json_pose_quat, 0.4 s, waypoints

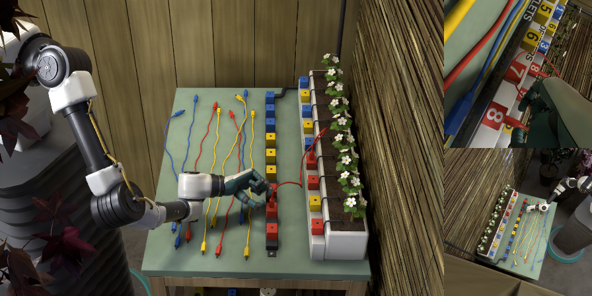R 260 -588 70, 0 -96 -27, 100 -1 1, 14, tips 14 26 106, 17 67 109, 7 44 66, -10 42 59, -22 41 53. Base. Camera -777 -1076 1242, 65 40 -65, 49 -87 -4
{"arm": {"position": [0.260, -0.588, 0.070], "rotation": [0.430, 0.567, 0.558, -0.426], "gripper": 0.014, "thumb": [0.014, 0.026, 0.106], "index": [0.017, 0.067, 0.109], "middle": [0.007, 0.044, 0.066], "ring": [-0.010, 0.042, 0.059], "little": [-0.022, 0.041, 0.053]}, "base": [0.000, 0.000, 0.000]}

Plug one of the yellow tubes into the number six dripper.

{"arm": {"position": [0.271, -0.540, 0.101], "rotation": [0.406, 0.678, 0.503, -0.349], "thumb": [0.017, 0.027, 0.106], "index": [0.018, 0.068, 0.108], "middle": [0.007, 0.044, 0.073], "ring": [-0.010, 0.040, 0.064], "little": [-0.021, 0.040, 0.058]}}
